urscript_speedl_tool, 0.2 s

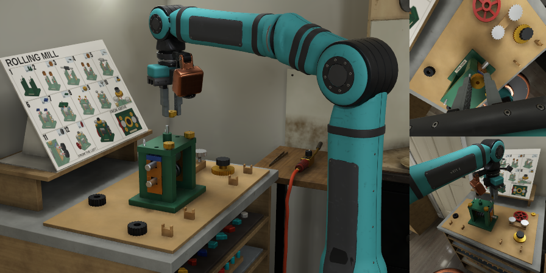R -86 360 1552, 0 100 0, 88 0 48, 24. Camera 576, 0 27 96, 100 0 0

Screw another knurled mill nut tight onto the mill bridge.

speedl(in_tool([-0.017, -0.053, 0.062, -0.01, -0.02, -0.05]), a=5)
rq_move(254)
